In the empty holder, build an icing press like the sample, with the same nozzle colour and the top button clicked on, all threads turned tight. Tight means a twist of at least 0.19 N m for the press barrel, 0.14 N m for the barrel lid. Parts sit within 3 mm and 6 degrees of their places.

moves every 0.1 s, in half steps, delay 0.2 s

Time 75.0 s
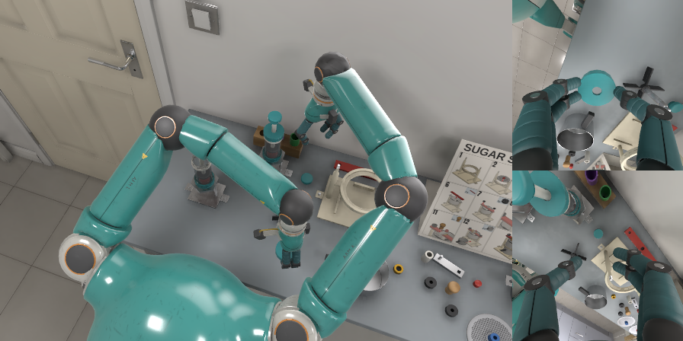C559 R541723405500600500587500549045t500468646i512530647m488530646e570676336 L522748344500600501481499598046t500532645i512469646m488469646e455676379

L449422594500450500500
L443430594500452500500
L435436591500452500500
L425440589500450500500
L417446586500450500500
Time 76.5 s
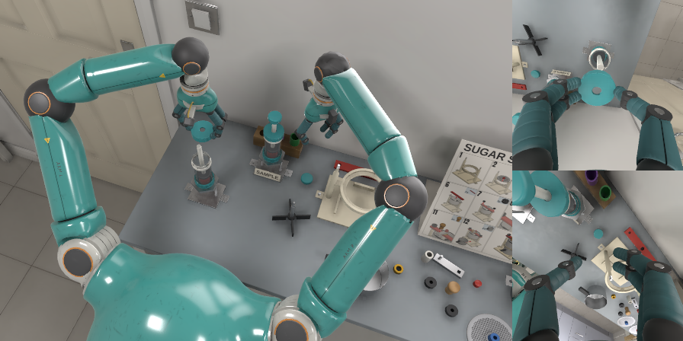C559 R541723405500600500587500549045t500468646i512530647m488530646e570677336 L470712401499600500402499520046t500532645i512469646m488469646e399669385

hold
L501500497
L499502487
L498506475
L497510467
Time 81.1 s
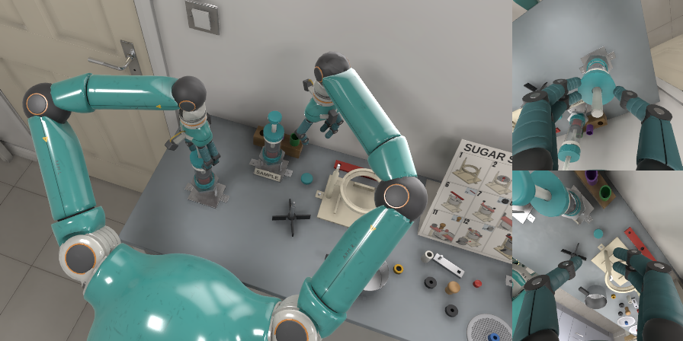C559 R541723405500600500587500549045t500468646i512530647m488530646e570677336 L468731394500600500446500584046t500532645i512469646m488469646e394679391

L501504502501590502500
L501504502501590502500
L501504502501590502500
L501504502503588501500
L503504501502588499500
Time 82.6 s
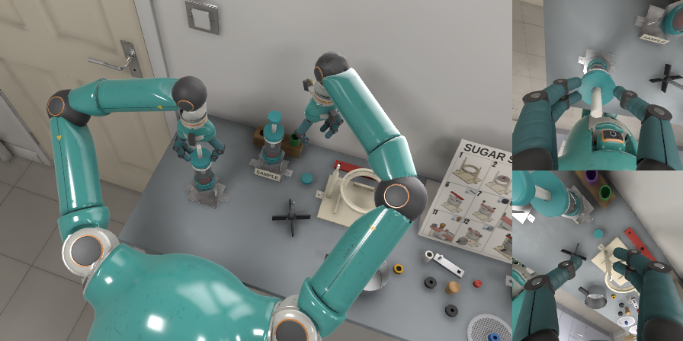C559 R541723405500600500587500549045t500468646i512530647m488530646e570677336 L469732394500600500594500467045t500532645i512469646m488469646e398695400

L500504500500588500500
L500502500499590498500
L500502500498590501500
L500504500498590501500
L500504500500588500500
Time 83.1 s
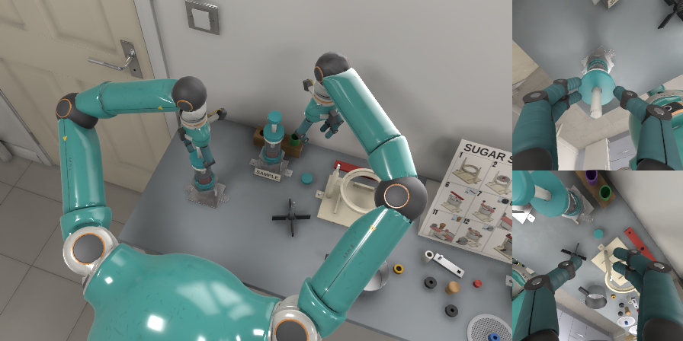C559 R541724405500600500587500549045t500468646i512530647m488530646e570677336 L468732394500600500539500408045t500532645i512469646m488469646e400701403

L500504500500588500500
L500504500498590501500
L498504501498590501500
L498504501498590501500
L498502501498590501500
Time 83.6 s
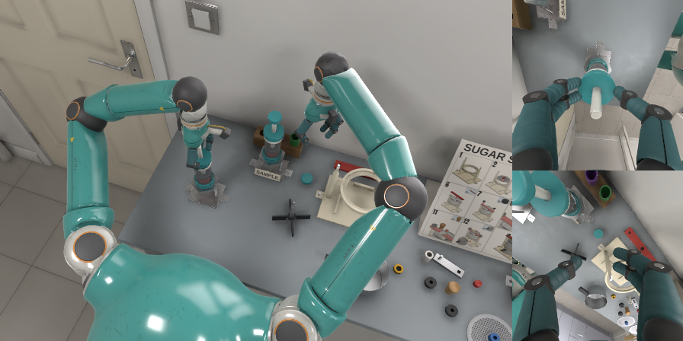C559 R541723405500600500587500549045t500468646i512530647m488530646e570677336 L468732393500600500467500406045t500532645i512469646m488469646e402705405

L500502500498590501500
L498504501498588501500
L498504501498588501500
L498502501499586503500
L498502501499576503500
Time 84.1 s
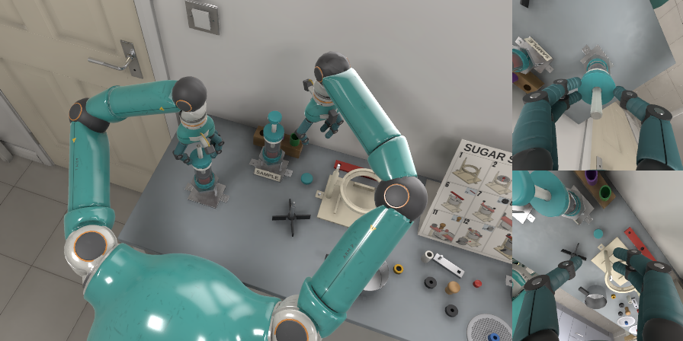C559 R542723405500600500587500549045t500468646i512530647m488530646e570677336 L468732394500600500405500468045t500532645i512469646m488469646e403708405

L498502501499556503500
L498502501500528500500
L500502500500508500500
hold
hold
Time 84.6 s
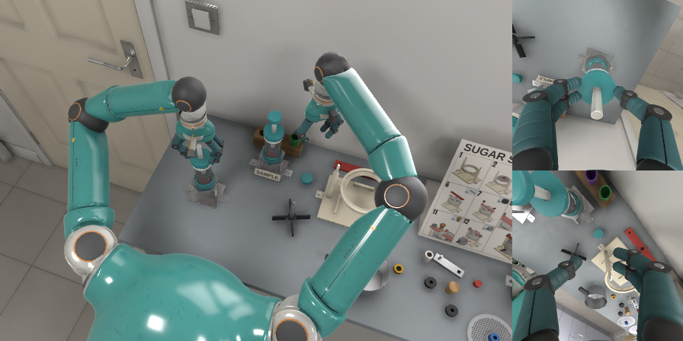C559 R542724405500600500587500549045t500468646i512530647m488530646e570677336 L468732394500600500400500509045t500531645i512469646m488469646e403707405

Lt500488497i500509498m500509498
Lt500499500i500501500m500501500e498488496
Lt500501500i500499500m500499500
Lt500502500i500498500m500498500
Lt500503500i500497500m500497500
Lt500505500i500495500m500495500
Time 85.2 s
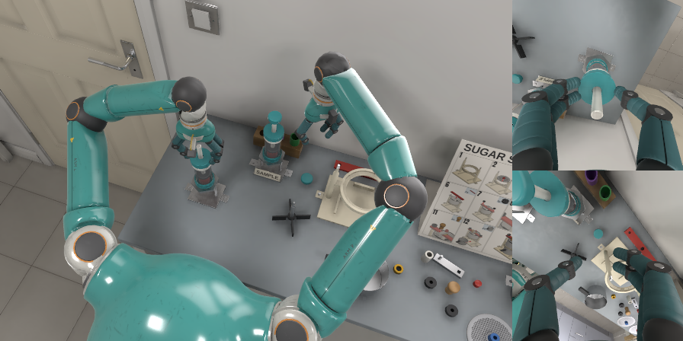C559 R541723405500600500587500549045t500468646i512530647m488530646e570677336 L468732394500600500400500509050t500534645i512467646m488467646e402706405

Lt500505500i500494500m500494500
Lt500503500i500497500m500497500
hold
hold
Le497492497
L500498500
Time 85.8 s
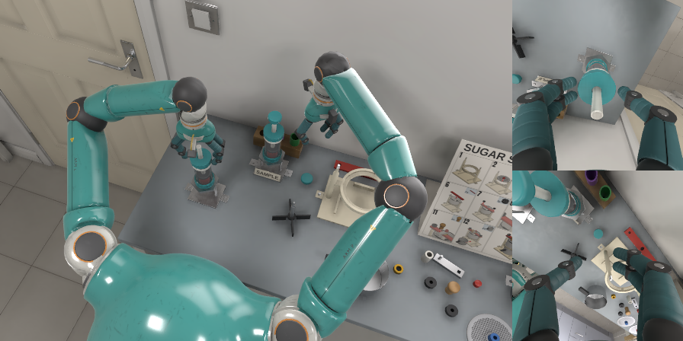C559 R541723405500600500587500549045t500468646i512530647m488530646e570677336 L468732394499600500400499509060t500539645i512462646m488462646e402706405

L500498500500478500500e486468488
L500498500500434500500e475444478
L500498500502398499500e472444475
L500500500501386497500
L500500500499384498500e487474486
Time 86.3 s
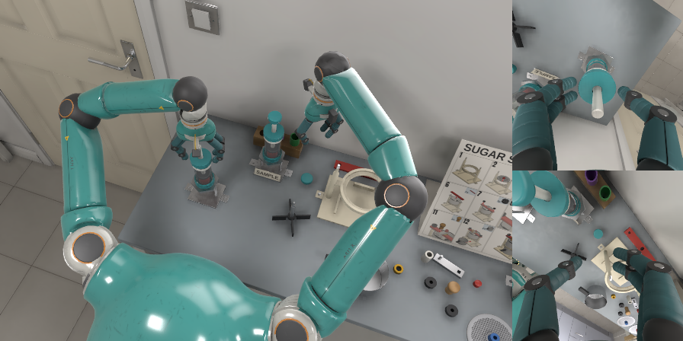C559 R541723405500600500587500549045t500468646i512530647m488530646e570677336 L468732394499600500403499477060t500539645i512462646m488462646e398696401

L500502500500384500500
L502500499500384500500
L502500499501384497500e493478488
L501500502502384499500
L501500502500384500500
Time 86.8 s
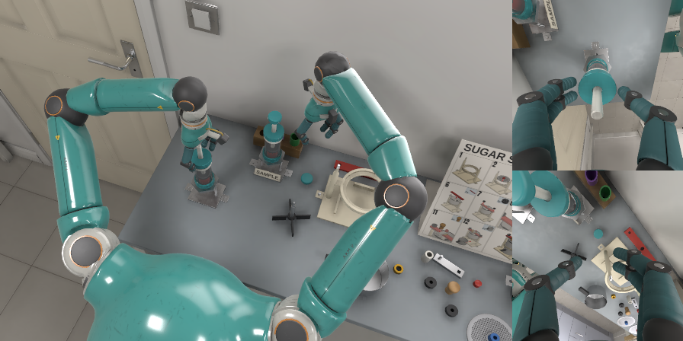C559 R541723405500600500587500549045t500468646i512530647m488530646e570677336 L468732393500600499473499404060t500539645i512462646m488462646e396690398

L503502501499384498500e494480487
L502502499501384497500
L500500500500384500500
L499500503500384500500e496478486
L501500502500382500500
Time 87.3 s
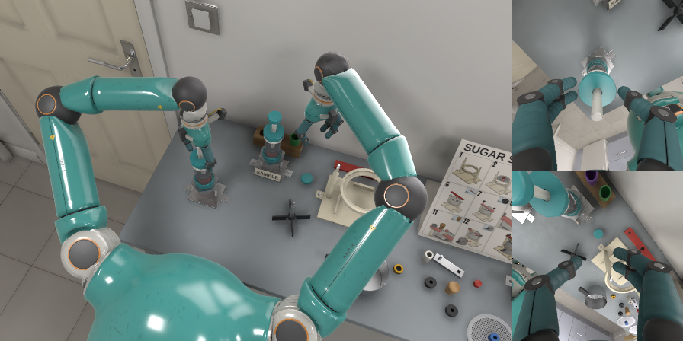C559 R541724405500600500587500549045t500468646i512530647m488530646e570677336 L469732394501600500572499431060t500539645i512462646m488462646e395685395

L500500500500384500500
L501500502502384499500
L499500503502384499500
L498502501499384498500
L500502500499384498500e498480486
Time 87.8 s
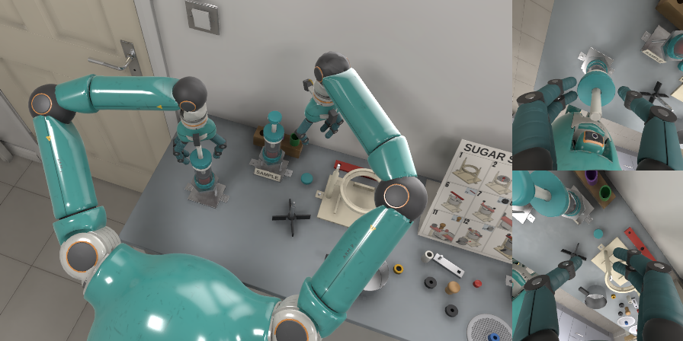C559 R541724405500600500587500549045t500468646i512530647m488530646e570677336 L469732394500600501595500531060t500539645i512462646m488462646e394680392

L500500500500384500500e501486491
L500500500500384500500
L498502501500384500500e501502502
L498500501500384500500
L498500501500384500500e499498498
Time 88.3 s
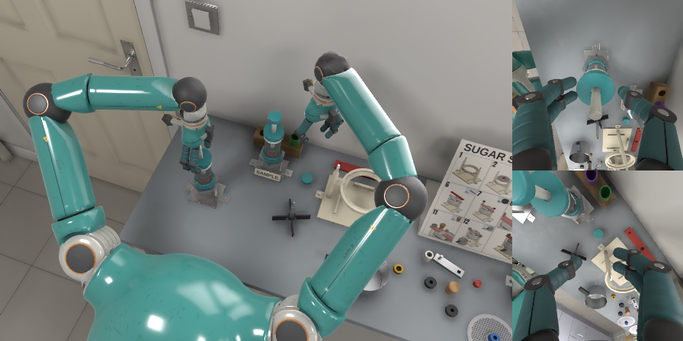C559 R542724405500600500587500549045t500468646i512530647m488530646e570677336 L468733394500600500518500598060t500539645i512462646m488462646e394678390

L499500498502384499500e499504503
L499502498500384500500
L500502500499382498500
L500500500499392498500
L499500498500416500500
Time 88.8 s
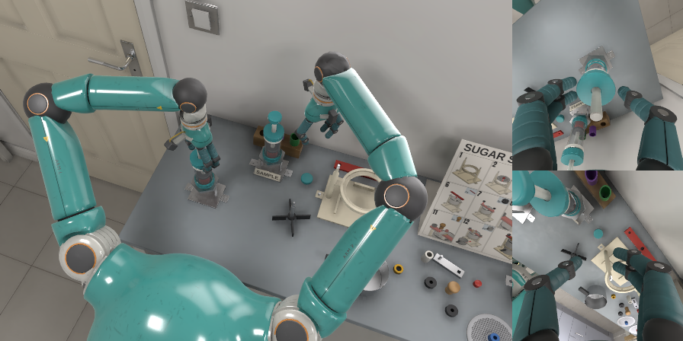C559 R541724405500600500587500549045t500468646i512530647m488530646e570677336 L468733394499600500429499571060t500539645i512462646m488462646e394678390

L499500498500442500500e503476481
L502500499500466500500e504462470
L500498500500484500500t500495500i500505500m500505500e503466472
hold
Lt500495500i500505500m500505500
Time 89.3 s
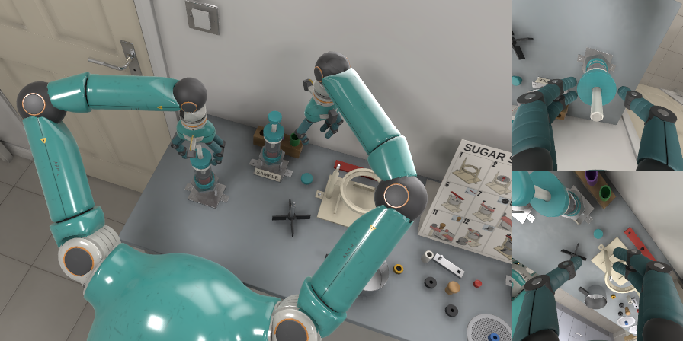C559 R541724405500600500587500549045t500468646i512530647m488530646e570677336 L468733394499600500400499508060t500539645i512462646m488462646e394670384

L500502500500500500500t500495500i500505500m500505500
Lt500499500i500500501m500505500
Lt500497500i500502500m500502500
Lt500488497i500509498m500507498
Lt500480494i500516496m500514497
Lt500477493i500517496m500516496
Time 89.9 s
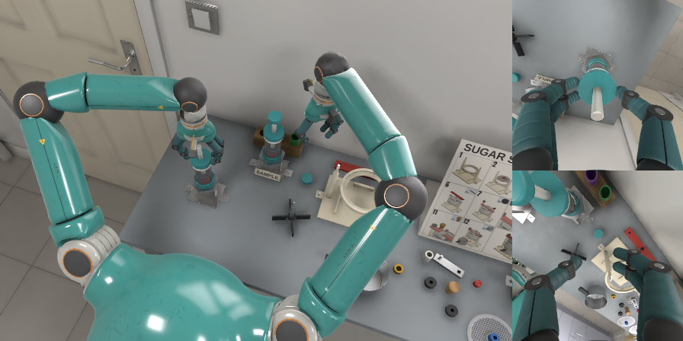C559 R541724405500600500587500549045t500468646i512530647m488530646e570677336 L468733394499600500400499507048t500532645i512467646m488468646e394670383

Li500518496m500517496
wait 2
L501500502500516500500
L501502502500552500500
L501504502500580500500
L501504502500590500500
L503504501500590500500
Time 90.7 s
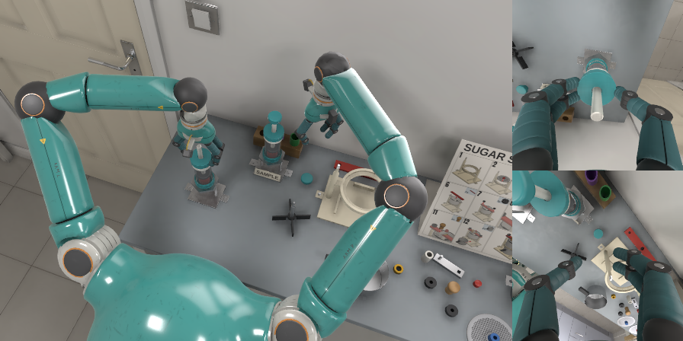C559 R541723405500600500587500549045t500468646i512530647m488530646e570677336 L468733394499600500408499539047t500532645i512467646m488468646e394672385

L502504499500590500500
L500504500500590500500
L500504500501590502500
L503504501501592502500
L503504501501592502500
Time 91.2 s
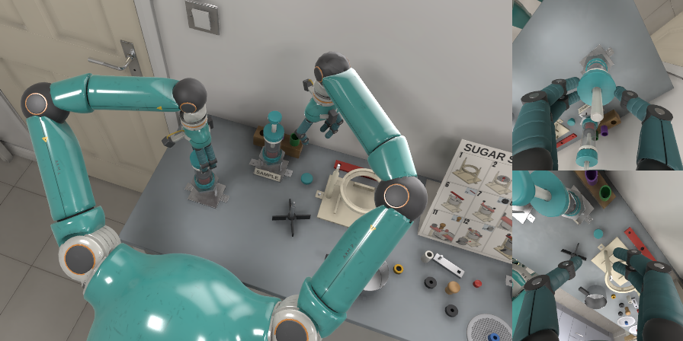C559 R541724405500600500587500549045t500468646i512530647m488530646e570677336 L468733394500600501467499594047t500532645i512467646m488468646e394677390

L500504500498590501500
L500504500498590501500
L500504500500590500500
L502504499501590502500
L500504500501590502500
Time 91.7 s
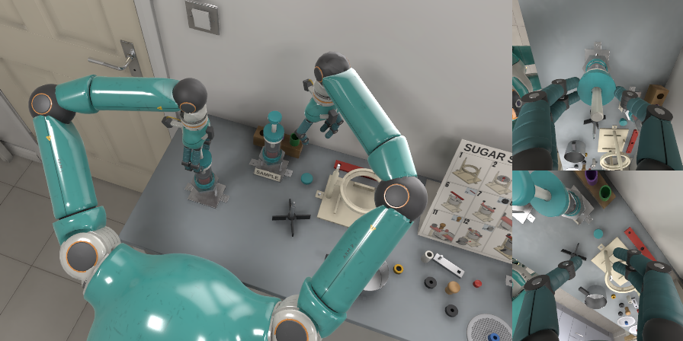C559 R541724405500600500587500549045t500468646i512530647m488530646e570677336 L469733394501600500549499587047t500532645i512467646m488468646e394683393

L500504500500592500500
L499504498500592500500
L499504498500590500500
L499504498501590502500
L500504500501590502500
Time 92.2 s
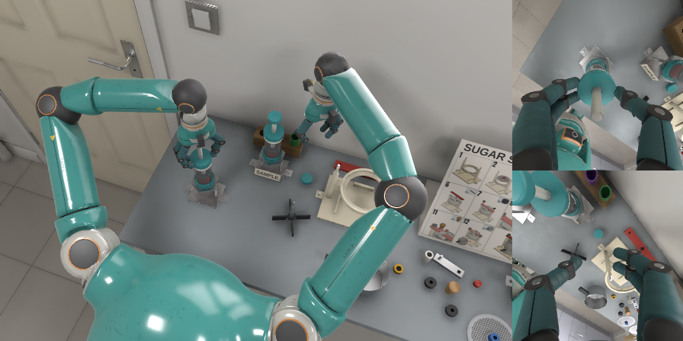C559 R541723405500600500587500549045t500468646i512530647m488530646e570677336 L469733393501600500597499522047t500532645i512467646m488468646e395688397

L500504500498592501500
L498504501498592501500
L498504501500590500500
L499504498501590502500
L498504501501590502500
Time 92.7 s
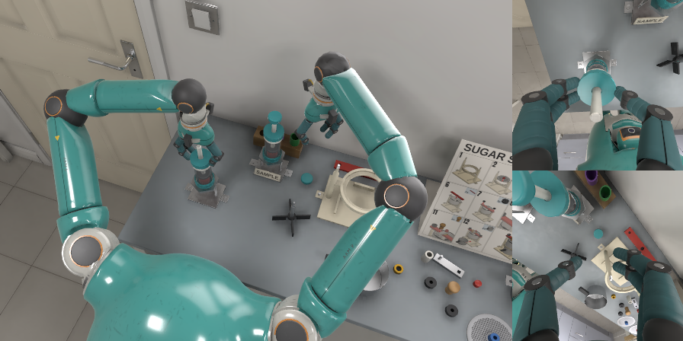C559 R541723405500600500587500549045t500468646i512530647m488530646e570677336 L468733393501600499582499442047t500532645i512467646m488468646e396694400

L498504501500592500500
L498504501500592500500
L498504501501592502500
L498504501501590502500
L499504503499590503500
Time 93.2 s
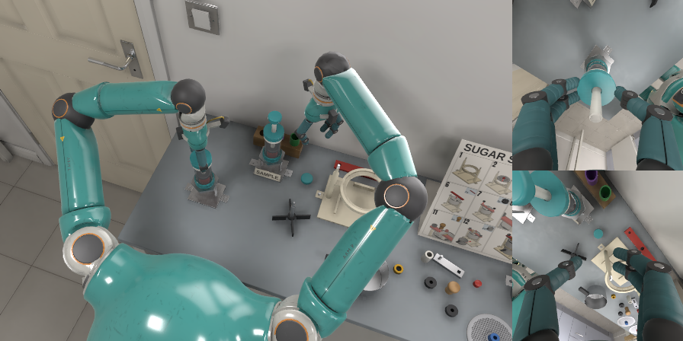C559 R541723405500600500587500549045t500468646i512530647m488530646e570677336 L468733393501600499520499402047t500532645i512467646m488468646e397699402

L499504503499592503500
L499502503500592500500
L499504503500590500500
L501504502500590500500
L501504502501590502500
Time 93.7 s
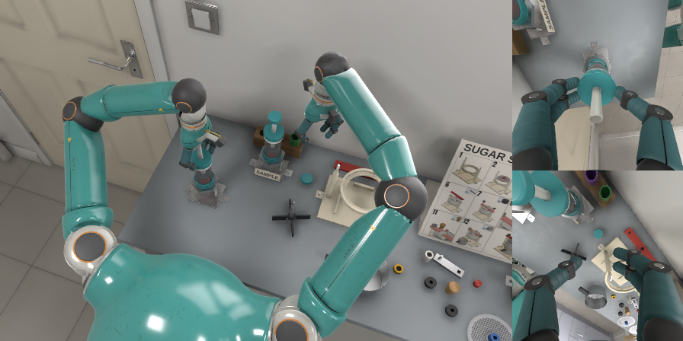C559 R542724405500600500587500549045t500468646i512530647m488530646e570677336 L468733394500600499440500420047t500532645i512467646m488468646e400705404

L501504502501584502500
L501504502500574500500
L501504502500560500500
L501502502500548500500
L500502500499536503500
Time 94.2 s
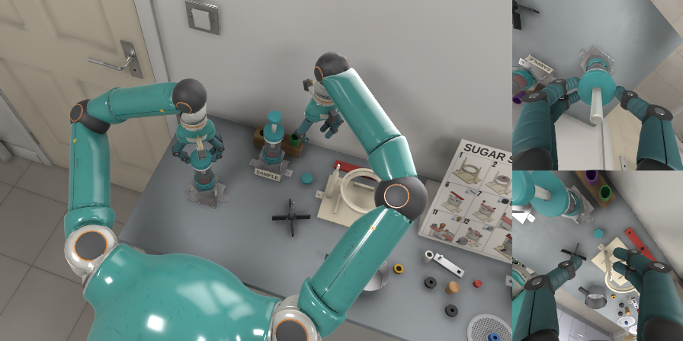C559 R541723405500600500587500549045t500468646i512530647m488530646e570677336 L468734394500600500402500482047t500532645i512467646m488468646e403709406

L500504500498528501500
L500504500500516500500
hold
hold
L500500500
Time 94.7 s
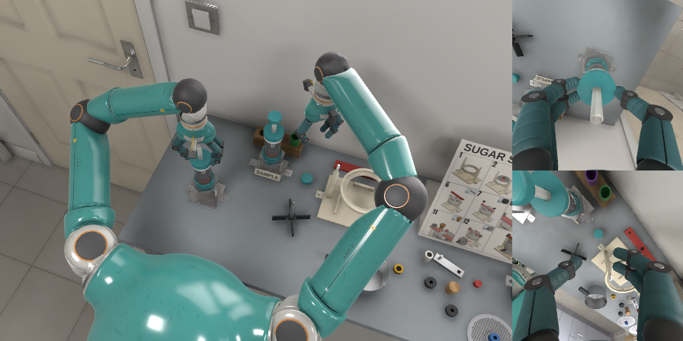C559 R541723405500600500587500549045t500468646i512530647m488530646e570677336 L468734394500600500400500507047t500532645i512467646m488468646e403709406

hold
hold
hold
R503524501503492501500 L500502500t500486497i500512498m500511498
R504552500503482501500 Lt500497500i500503500m500503500
R509574501503472503500 L500502500500502500500t500501500i500499500m500499500e490494498
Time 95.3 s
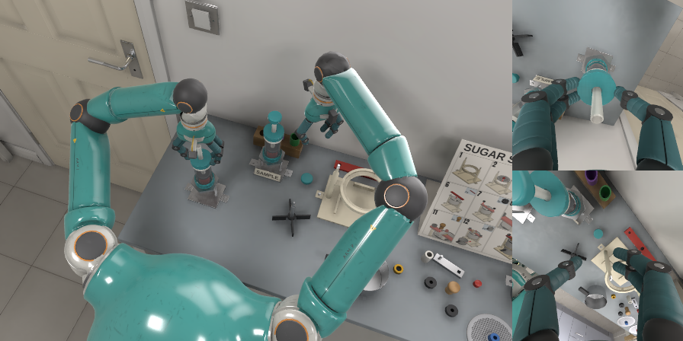C559 R542725405500600501586500551045t500468646i512530647m488530646e571678336 L468733394499600500400499507047t500532645i512467646m488468646e403709406

R507586501503468503500 L500498500500498500500t500502500i500498500m500498500e491478493
R506596499504464505500 L500482500500472500500t500503500i500497500m500497500e485452485
R504596500506464504500 L496462502500448500500t500504500i500496500m500496500e476426474
R504592500504468505500 L476454510500450500500t500503500e461434469
R500580500503472503500 L456460523499462498500t500502500i500498500e450468476
